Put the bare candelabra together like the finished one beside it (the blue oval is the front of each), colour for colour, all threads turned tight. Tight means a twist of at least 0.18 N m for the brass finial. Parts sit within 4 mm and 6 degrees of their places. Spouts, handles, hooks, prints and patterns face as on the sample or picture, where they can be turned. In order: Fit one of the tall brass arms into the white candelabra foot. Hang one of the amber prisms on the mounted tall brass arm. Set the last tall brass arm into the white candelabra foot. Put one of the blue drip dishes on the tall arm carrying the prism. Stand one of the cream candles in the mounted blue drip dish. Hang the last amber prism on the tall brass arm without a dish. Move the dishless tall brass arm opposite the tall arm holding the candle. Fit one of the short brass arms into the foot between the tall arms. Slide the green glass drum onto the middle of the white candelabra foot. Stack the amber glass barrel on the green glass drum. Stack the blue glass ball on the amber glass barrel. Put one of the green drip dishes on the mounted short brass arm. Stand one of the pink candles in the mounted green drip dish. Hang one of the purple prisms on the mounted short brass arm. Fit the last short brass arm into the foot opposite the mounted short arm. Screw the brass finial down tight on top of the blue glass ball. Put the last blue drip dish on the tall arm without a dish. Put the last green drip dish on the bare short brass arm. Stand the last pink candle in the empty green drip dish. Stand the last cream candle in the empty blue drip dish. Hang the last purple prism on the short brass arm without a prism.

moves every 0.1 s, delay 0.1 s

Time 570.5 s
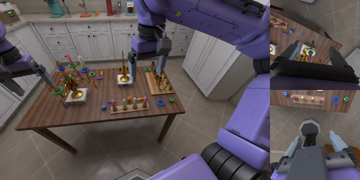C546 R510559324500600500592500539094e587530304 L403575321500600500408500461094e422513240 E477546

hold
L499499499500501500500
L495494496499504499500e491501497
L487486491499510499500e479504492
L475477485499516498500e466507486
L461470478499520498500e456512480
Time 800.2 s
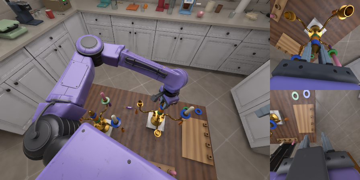C554 R635604293500600500600500491041e629568211 L539631317500600500479500598026e459558336 E529554

L500500499501570500500e497525504
L501500499501570500500
L500500499501570500500e499524502
L500500499501570500500
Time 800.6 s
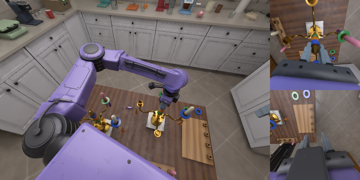C554 R635604293500600500600500491041e629568211 L539631317500600500558500582026e458566337 E529554

L500500499500570500500e499525500
L500500499500570500500
L500500499500570500500e501525499
L500500499500570500500
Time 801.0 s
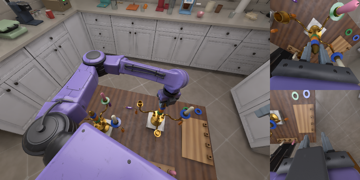C554 R635605293500600500600500491041e629568211 L539631317500600500599500514026e458574337 E529554

L500500498500570500500e501524498
L499500498500570500500
L499500499500570500500e501523497
L499500499500571500500
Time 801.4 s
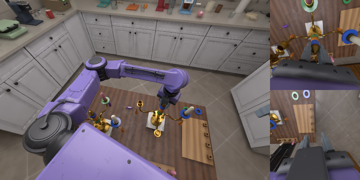C554 R635604293500600500600500491041e629568211 L539631317500600500577500437026e458582337 E529554

L499500499500571500500e502524495
L499500499500570500500
L499500499500570500500e502524494
L499500499500570500500
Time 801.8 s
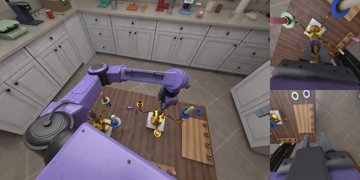C554 R635604293500600500600500491041e629568211 L540631317500600500506500400026e458589335 E529554

L499500499500570500500e503525492
L499500500500570500500
L499500500500566500500e504523491
L499500500500547500500
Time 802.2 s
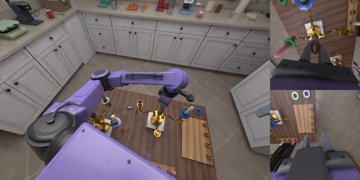C554 R635604293500600500600500491041e629568211 L539631317500600500431500428027e460597333 E529554

L499500500500525500500
hold
hold
hold
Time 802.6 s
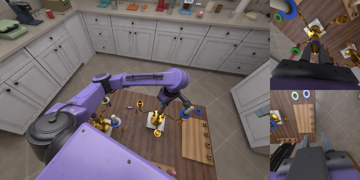C554 R635604293500600500600500491041e629568211 L540631317500600500412500453026e461601332 E529554

hold
L499500500500478500512
L499500500500455500500e496486506
L499500500500438500500
L500500500500433499500e496481507
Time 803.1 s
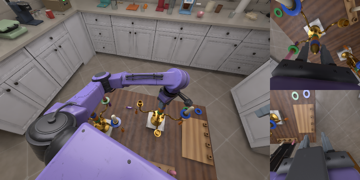C554 R635604293500600500600500491041e629568211 L539631317500600500423500436038e460599333 E529554

L500500500500431499500
L500500500500431500500e496478507
L500500500500431500500
L500500500499431500500e498479505
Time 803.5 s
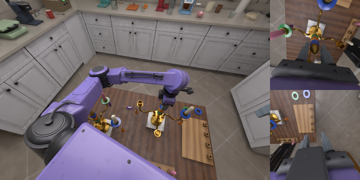C554 R635604293500600500600500491041e629568211 L540631317500600500492500400038e459591335 E529554

L500499500500431499500
L500499500500432499500e499482503
L500499500500432500500
L499500500499432500500e500481502
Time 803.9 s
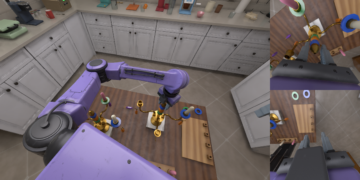C554 R635604293500600500600500491041e629568211 L540631317501600501567500426038e458584337 E529554

L499500500499431500500
L499500500499431500500e500480501
L500500500500431500500
L500500500500431500500e501480500
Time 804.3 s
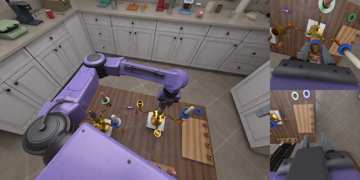C554 R635604293500600500600500491041e629568211 L539631317500600500600500497038e458576337 E529554

L500500500500431500500
L500499500500431500500e501479499
L500499500500432500500
L500499500500432500500e501479498
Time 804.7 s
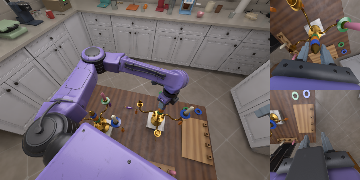C554 R635605293500600500600500491041e629568211 L539631317500600500571500570038e458569337 E529554

L500499500499431499500
L500500500499431499500e503479496
L500500500500431500500e502479496
L500500500500432500500
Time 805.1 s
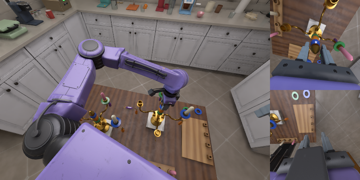C554 R635604293500600500600500491041e629568211 L540631317501600500498500600038e459561336 E529554

L500499500500431500500e504477494
L500499500499431499500
L500500500499431500500e504476492
L499500500499432500500e505476491
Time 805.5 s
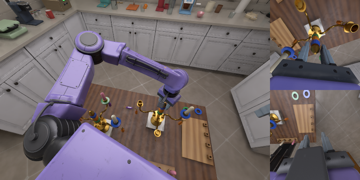C554 R635604293500600500600500491041e629568211 L540631317500600500426500568038e460554334 E529554

L500500500500432500500e506477490
L500499500500434500500
L500499500500447500500e505481491
L500499500500467500462
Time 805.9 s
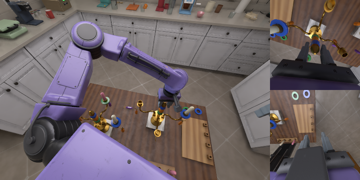C554 R635604293500600500600500491041e629568211 L540631317500600500400500495038e463545331 E529554

L499500500500503500500
L500500500500536500500e495514507
L500500500500559500500
L500500500500567500500e492527512
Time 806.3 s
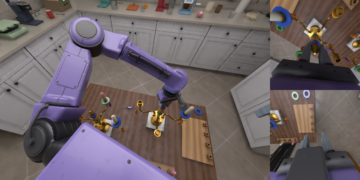C554 R635604293500600500600500491041e629568211 L539631317500600500401500483027e463544330 E529554

L500500500500570500500
L500500500500570500500e494527510
L500500500500570500500
L500500500500570500500e494526508
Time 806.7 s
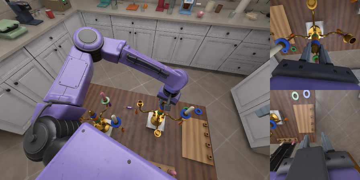C554 R635604293500600500600500491041e629568211 L539631317500600500419500559027e461552334 E529554

L500501500500570500500
L501501500500570500500e496527506
L501501500500570500500
L501501499501570500500e497526504
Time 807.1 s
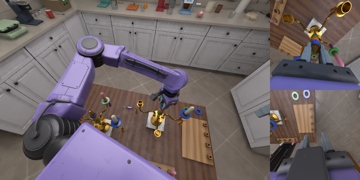C554 R635604293500600500600500491041e629568211 L539631317500600500489500599027e459561336 E529554

L501501499501571500500
L501501499500571500500e499523502
L501501499500571500500e498525502
L500501499500570500500
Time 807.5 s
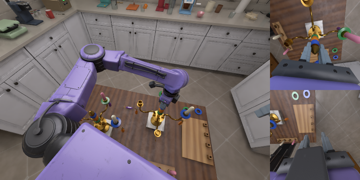C554 R635604293500600500600500491041e629568211 L539631317500600500565500576027e458568337 E529554

L500501499500570500500e499525500
L500501498500570500500
L500501498500570500500e499524499
L500501498500570500500
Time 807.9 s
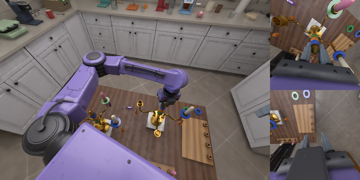C554 R635604293500600500600500491041e629568211 L539631317500600500600500504027e458576337 E529554

L500501498500571500500e501525497
L499501498500571500500
L499501498500570500500e501524496
L499501499500570500500
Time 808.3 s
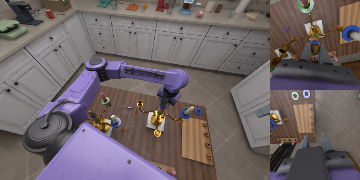C554 R635604293500600500600500491041e629568211 L540631317500600500570500429027e458584337 E529554

L499501499500570500500e501524495
L499501499500571500500
L499501499500571500500e503525493
L499501499500570500500
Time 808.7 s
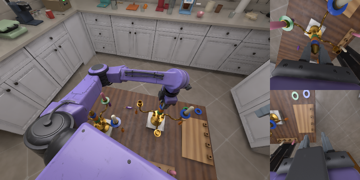C554 R635604293500600500600500491041e629568211 L540631317500600500496500400027e459591335 E529554

L499501500501570500500e503526491
L499501500500567500500
L499501500500548500500
hold
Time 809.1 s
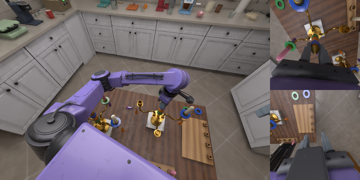C554 R635604293500600500600500491041e629568211 L540631317500600500424500435027e460599333 E529554

hold
hold
hold
L499501500500480500511e498498501
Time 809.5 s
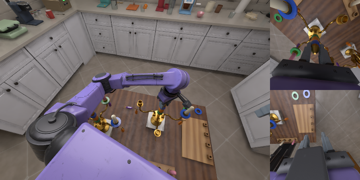C554 R635604293500600500600500491041e629568212 L540631317500600500412500453027e461600332 E529554

L499501500500459500500
L499500500500444499500e496485506
L500499500500439499500
L500499500500438500500e496480507
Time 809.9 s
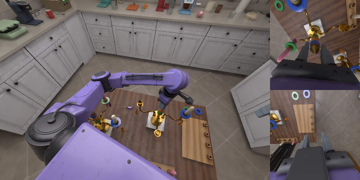C554 R635604293500600500600500491041e629568211 L540631317500600500434500425038e460598333 E529554

L500500500500437500500
L500500500500437500500e498480506
L500500500500437500500
L500499500500437499500e499482504
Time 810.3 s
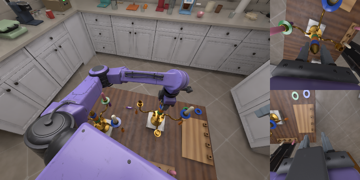C554 R635604293500600500600500491041e629568211 L540631317500600500502500400038e459591335 E529554

L500499500500438499500
L500500500499438499500e498482503
L500500500499438500500e498482503
L500500500499437500500
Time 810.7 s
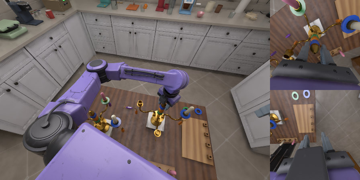C554 R635604293500600500600500491041e629568211 L540631317501600501568500427038e458584337 E529554

L499499500500437500500e499482502
L499499500500437500500
L499500500500440500500
L500500500500451500500e502485500
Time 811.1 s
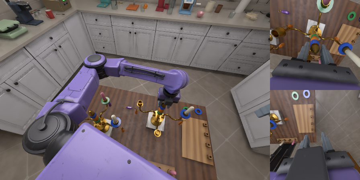C554 R635604293500600500600500491041e629568211 L539631317500600500600500492038e458578337 E529554

L500500500500469500462
L500500500500502500500
L500500501500533500500e498512500
L499500500500555500500
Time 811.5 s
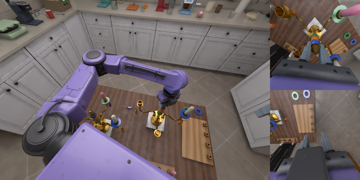C554 R635604293500600500600500491041e629568211 L539631317500600501595500532027e458574337 E529554

L499500500500563500500e499521499
L500500500500565500500
L500500500500565500500e500521498
L500500500500565500500e501522497
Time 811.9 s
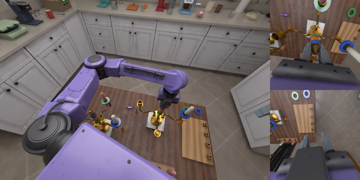C554 R635604293500600500600500491041e629568211 L539631317500600500594500466027e458580337 E529554

L500500500500565500500
L500500500500565500500e502521496
L500500500501563500500
L500500500500552500500e501518496
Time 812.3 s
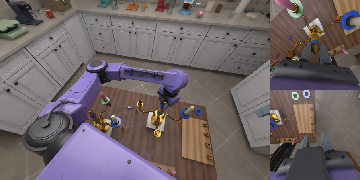C554 R635604293500600500600500491041e629568211 L539631317500600500545500411027e458586336 E529554

L500500500500494500500
hold
hold
hold
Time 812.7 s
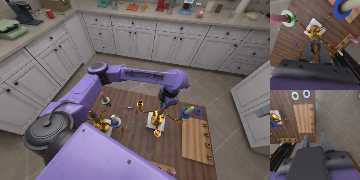C554 R635604293500600500600500491041e629568211 L540631317500600500526500403027e458588336 E529554

hold
L499500500500521500500e501509498
L499500500500540500500
L499500500500540500500e502516496
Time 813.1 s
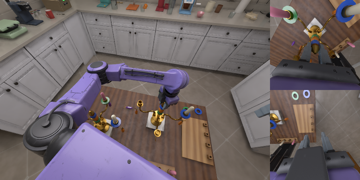C554 R635604293500600500600500491041e629568211 L539631317500600500529500404027e458587336 E529554

hold
hold
hold
hold
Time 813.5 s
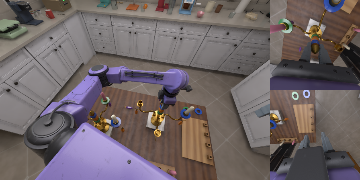C554 R635604293500600500600500491041e629568211 L539631317500600500496500400027e459591335 E529554

R500500506502502500500 L500500500500502500515
R499502514505504499539 L500498500
R498517524507506499500 L500485500
R497534531509507499500 L499471501500500500500
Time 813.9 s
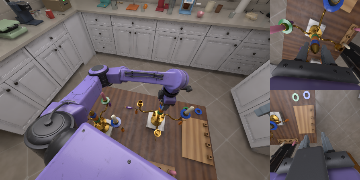C554 R635604295500600502599500489053e629568212 L539631317500600500495500400042e459591335 E529554

R497552536510508499500 L496461504500495500500
R497562540511509498500e499525514 L490458510500489500500e491468506
R497568541510509497500e497528517 L477462523500479500500e476470506
R496570541510509497500e496528520 L464469536500471500500e460474504
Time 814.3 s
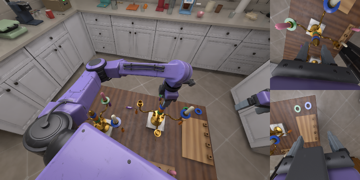C554 R634619306502599512598500480080e629573216 L538620318500600500499500400042e458582337 E529554

R496570541510508497500e494528521 L454477547500465500500e449478501
R496570540510508497500e491531523 L448483552499463500500e445482500
R497571539510508496500 L446486554499462501500e445486495
R497572538510508496500 L445489555499462501500
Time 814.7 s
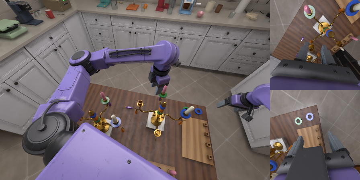C554 R633642320507597522596500470080e627583224 L525611332501600500535500406042e443574338 E529554

R498573537510508496500 L444491556500462501500
R498572535510508496500 L443492557500462501500
R498570532509508496500e475533531 L442492558500462500500e461495486
R498566528508507496500e472533529 L441493558500463500500e467497488
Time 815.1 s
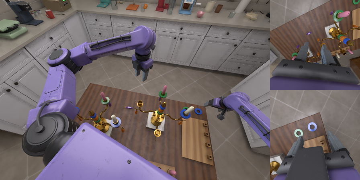C554 R632667333513594531592500461080e621593235 L506607351500600500573500431042e425571334 E529554

R498556520507505497500 L443493556500465500500e473498488
R499543513505504497500 L447494553501468501500e481497491
R500526506 L456495544501474501500e488498494
R500512502502501499500 L467496533501482501500
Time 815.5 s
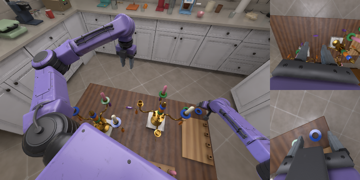C554 R632686340519591537589500455080e613603243 L486605370501600499594499467042e415570330 E529554

L480498519500490501500
hold
hold
L500500500501500500500
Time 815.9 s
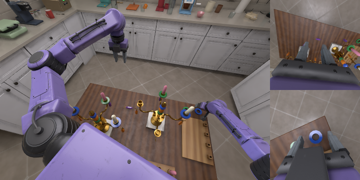C554 R632689341520590539589500454080e611605244 L477604379500600499599500483042e413569329 E529554

hold
hold
hold
R499513500
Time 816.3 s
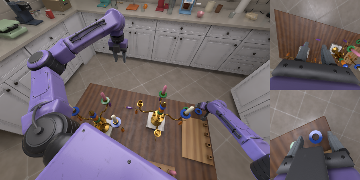C554 R632689341520590539589500454080e611605244 L477604379500600500599500483042e413569329 E529554

R498526500
R498533500
R499528501
R500518500
